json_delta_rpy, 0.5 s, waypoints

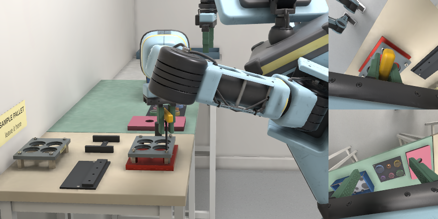R 375 -398 247, 0 0 -100, 0 100 0, 110. L 408 154 111, 1 -1 -100, 88 48 0, 15. Base. Camera 127 1398 511, 22 -94 -26, -98 -22 -2

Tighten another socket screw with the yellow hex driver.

{"right": {"position": {"x": 0.0, "y": 0.1, "z": 0.2}}, "left": {"position": {"x": 0.2, "y": 0.2, "z": -0.1}, "rotation": {"roll": 0.7, "pitch": 0.2, "yaw": -63.4}, "grip": 0.00}, "base": {"forward": 0.0, "left": 0.3, "turn_left": 0.0}}
